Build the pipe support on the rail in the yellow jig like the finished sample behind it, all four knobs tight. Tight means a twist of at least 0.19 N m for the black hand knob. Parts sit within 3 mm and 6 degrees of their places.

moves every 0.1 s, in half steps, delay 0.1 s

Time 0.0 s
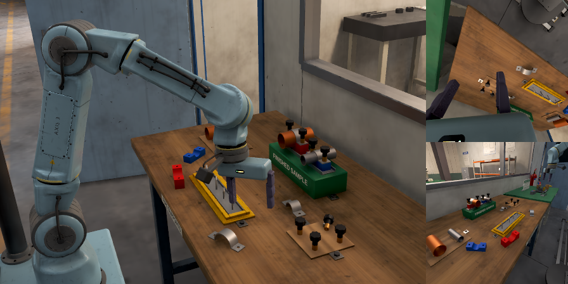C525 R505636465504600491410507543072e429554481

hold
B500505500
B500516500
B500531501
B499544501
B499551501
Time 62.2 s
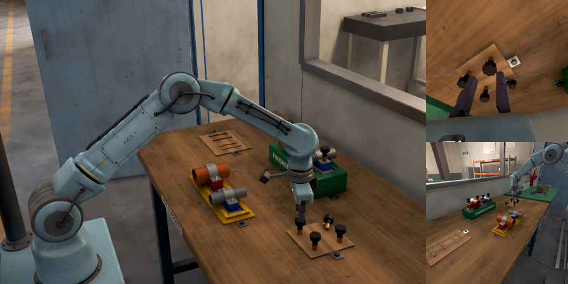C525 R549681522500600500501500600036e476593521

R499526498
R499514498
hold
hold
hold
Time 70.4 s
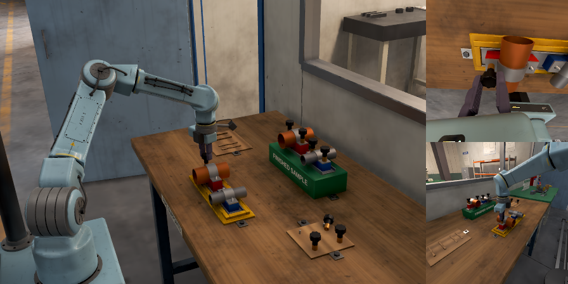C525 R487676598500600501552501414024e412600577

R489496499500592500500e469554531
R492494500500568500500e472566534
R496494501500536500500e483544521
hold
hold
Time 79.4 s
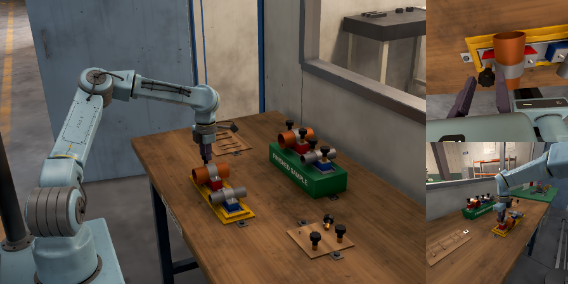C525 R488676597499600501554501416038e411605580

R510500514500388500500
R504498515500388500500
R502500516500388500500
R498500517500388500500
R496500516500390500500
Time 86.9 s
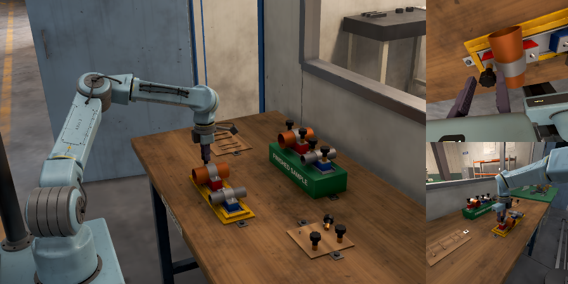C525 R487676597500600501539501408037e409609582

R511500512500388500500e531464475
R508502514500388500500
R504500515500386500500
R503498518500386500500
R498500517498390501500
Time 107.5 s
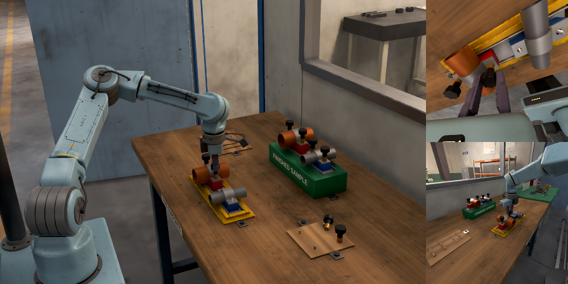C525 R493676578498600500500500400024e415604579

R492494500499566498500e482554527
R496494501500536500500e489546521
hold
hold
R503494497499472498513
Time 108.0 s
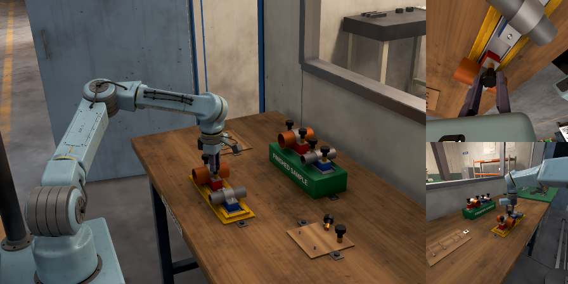C525 R492676578498600501459500409024e412615585

R507494494499442498500
R510496491500416500500
R514500492500394500500
R516502498500388500500
R516500504500386500500
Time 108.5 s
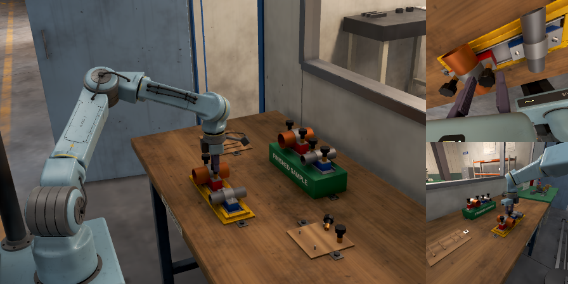C525 R494675577499600500518500402038e415605580

R513502511500384500500
R512500513500386500500
R508500514498386501500
R505500517500384500500
R501500518500386500500e523470467
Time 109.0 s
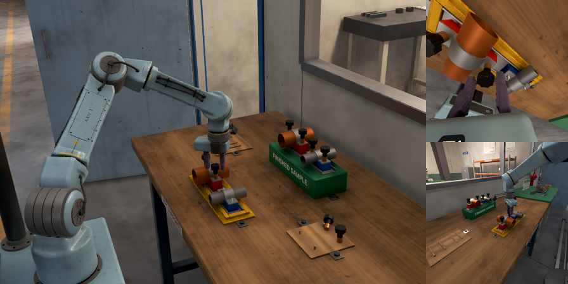C525 R498676580500600500599500483038e423592569

R498500517500386500500e521474470
R492500517498384501500
R489500513498384501500
R487500512501386502500
R486500510501384502500
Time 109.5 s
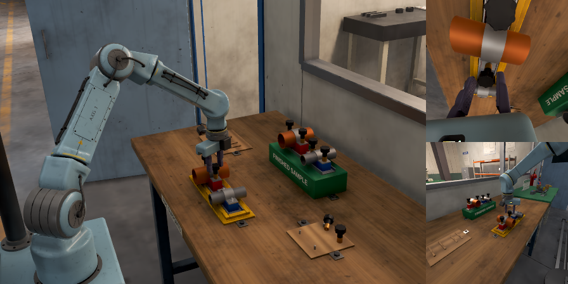C525 R496676584501600501560499580038e429584560

R485500504500388500500
R482500501500386500500
R483500496500386500500e514480467
R484500494500384500500
R485500491500384500500
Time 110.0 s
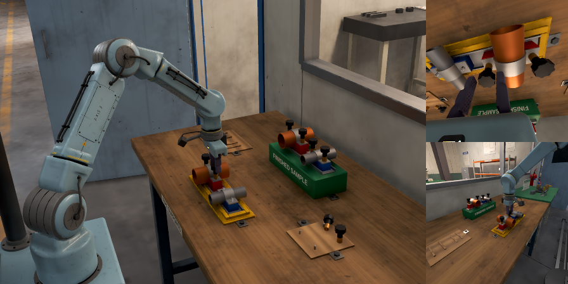C525 R491676585500600501457499590038e435578550

R488500487500384500500
R490500484500384500500
R494500483500386500500
R499502482500386500500
R502500483500384500500
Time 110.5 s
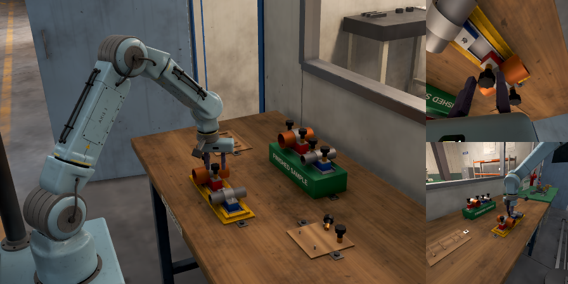C525 R489676581500600501400500502038e441573539

R504500484500386500500e523496469
R509500485500388500500e524500471
R514502490500388500500e529502470
R515502494500392500500e532506473
R512500499500410500500e527506478
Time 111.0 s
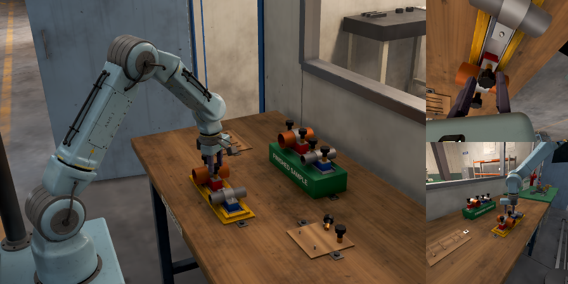C525 R491676577500600500443500418038e449573530

R511500501502430499500e521506484
R507500502502460499500
R502500501500486500500
hold
hold
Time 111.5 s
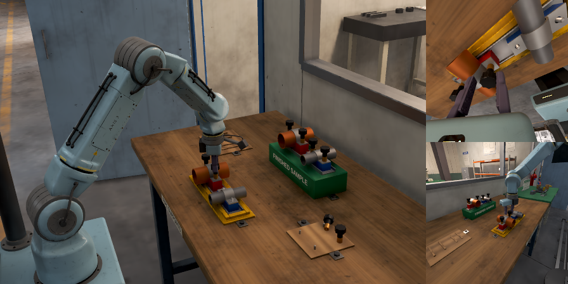C525 R493676577500600501494501400038e453574527

R496500501500528500480
R492500502500558500500
R491500504500584500500
R491500506500604500500
R492498508500612500500
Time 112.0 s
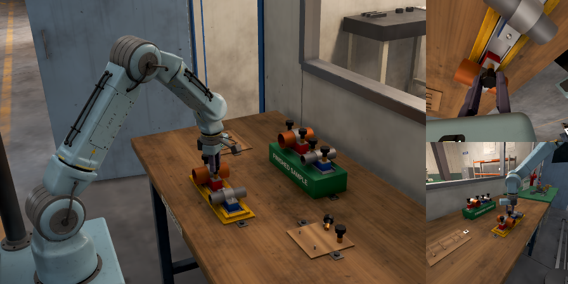C525 R492676578500600501456501410025e450573529

R494498510500614500500
R497498511500616500490
R499498513500618500500
R501498512500616500500e469506539
R503498512500616500500
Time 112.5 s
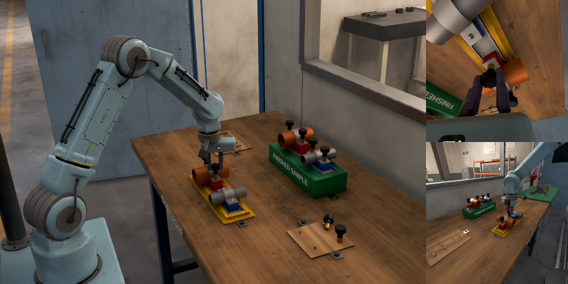C525 R490676581500600501400500498024e443574538

R507498511500616500500
R508498508500614500500
R512498507500614500500
R512498505500616500500
R513498503500616500500
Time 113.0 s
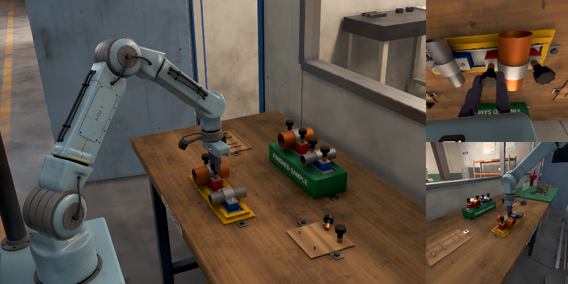C525 R492676584500600501463499593024e436577548

R512496499500614500500e475522539
R514496496499614498500
R511496495500614500500
R510496491500614500500
R510496489500616500500
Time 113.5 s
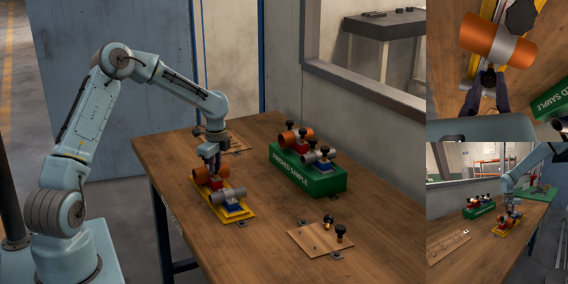C525 R495676583499600501557500582024e430583558

R507496488500616500500
R503496487499614498500
R501496487499616498500e469536541
R499494488500614500500e471540541
R495494489500616500500
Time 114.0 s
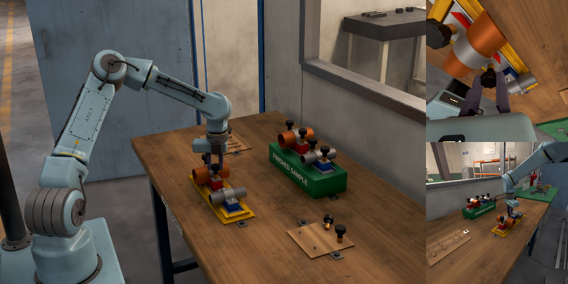C525 R496676580499600501597501477024e423591568

R493494489500616500500
R489494490500616500500
R488494493500616500500
R488494495500614500500
R487494497500612500500
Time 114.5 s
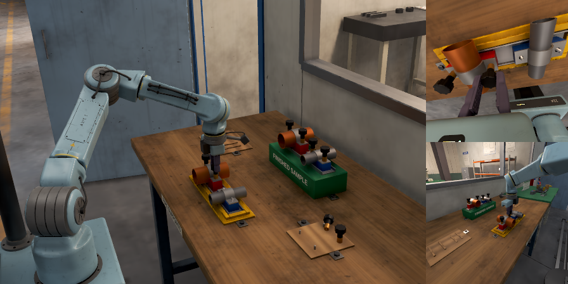C525 R494677578500600501522501403024e416603579

R490494501500592500500
R492492502500568500500e485548522
R496492501500540500500e492538517
Re495512505
hold
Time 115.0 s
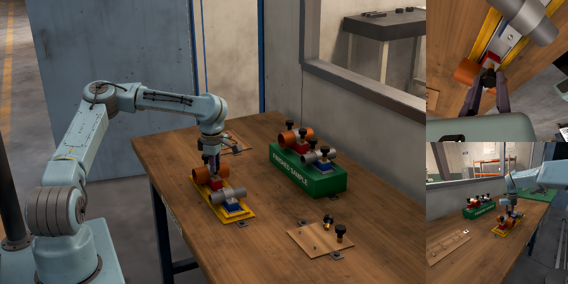C525 R492677578499600501459500409024e411617585

hold
R501492498499472498513
R505492495499442498500
R511496493500416500500
R514504492501396502500
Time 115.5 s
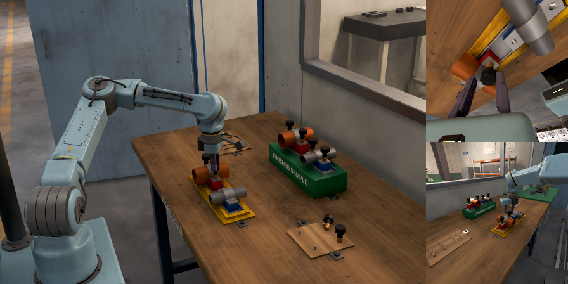C525 R493675577500600501487501401038e412613584

R516502498500386500500
R516500504500384500500
R513500511498386501500
R512500513500382500500
R508500516500384500500
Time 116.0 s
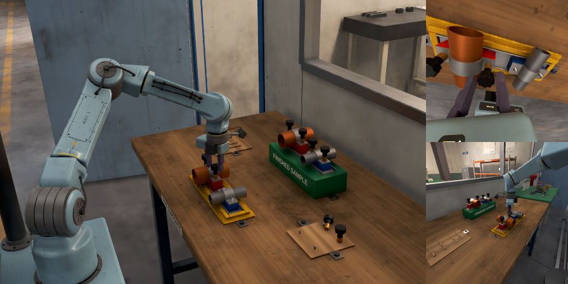C525 R497676578500600501581500442037e419598575

R506500517500386500500e526466466
R500500516500386500500e523470469
R496500516500386500500
R494500516498386501500
R489500515498384501500
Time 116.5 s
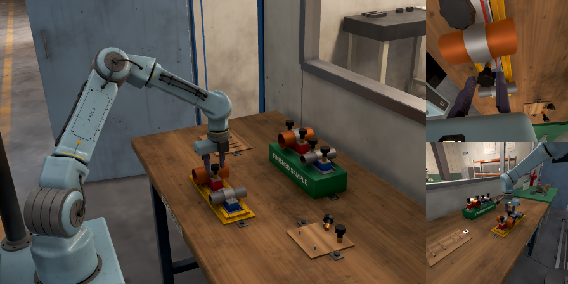C525 R497676583500600501589499546037e426588565

R487500512500384500500
R486500508501386502500
R483500505498384501500
R482500503500388500500e513478470
R481498499500386500500e514480467
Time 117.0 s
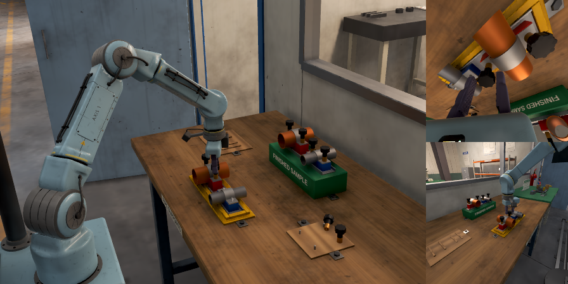C525 R493676585500600501498499600037e432580555

R484500494500386500500e518480464
R487500489500384500500
R488500487500386500500
R490502484500384500500
R494500483500386500500
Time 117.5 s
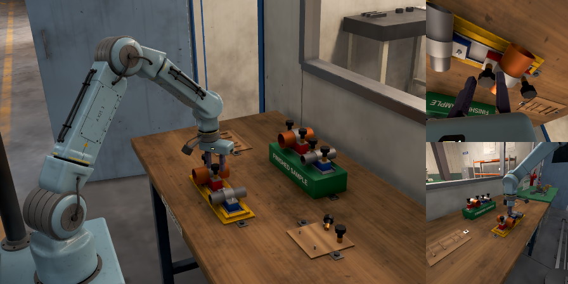C525 R489676583500600501410500545037e438575545

R497500482500384500500
R504500483500386500500
R506500484500386500500e527498468
R509500485500388500500e525500471
R512500491500386500500e531504469
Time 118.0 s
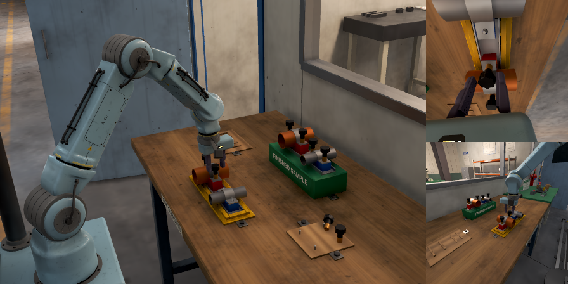C525 R489676579500600501413500450037e445573534

R515500494500392500500e532506473
R514502498500406500500
R511500501500430500500
R505500503501460502500
hold
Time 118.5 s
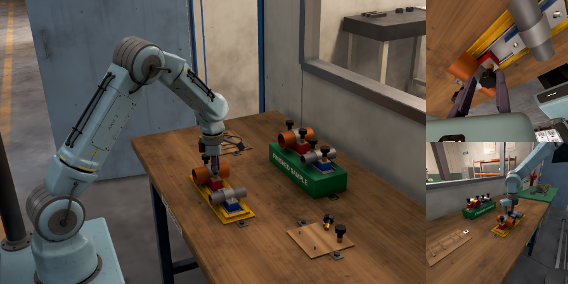C525 R493676577500600501491501400037e452574527

R500500500500498500500
hold
R500500500500504500480
R498500501500526500500
R495500503500552500500
R491500504500580500500
